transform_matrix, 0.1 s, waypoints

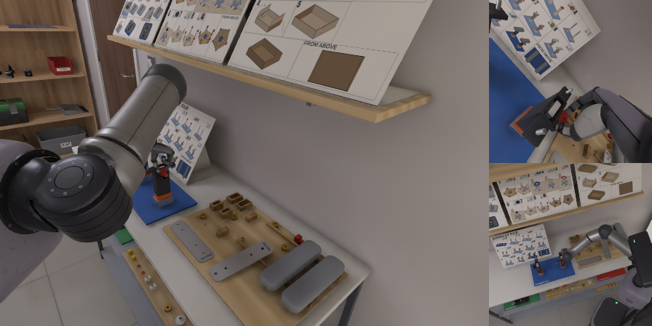R 574 -48 167, -2 0 -100, 75 -67 -1, 10, tips 13 22 104, 13 51 105, 5 38 53, -8 36 47. Base. Camera -225 -411 655, 88 10 -47, 14 -99 5
matrix: 0.667 0.745 -0.018 0.574 0.745 -0.667 0.001 -0.048 -0.011 -0.014 -1.000 0.167; gripper: 0.010; thumb: 0.013 0.022 0.104; index: 0.013 0.051 0.105; middle: 0.005 0.038 0.053; ring: -0.008 0.036 0.047
base: 0.000 0.000 0.000

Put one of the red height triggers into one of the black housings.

matrix: 0.664 0.748 -0.015 0.574 0.748 -0.664 0.000 -0.048 -0.010 -0.012 -1.000 0.159; gripper: 0.000; thumb: 0.015 0.034 0.101; index: 0.015 0.039 0.101; ring: -0.008 0.035 0.047
base: -0.001 -0.001 0.000
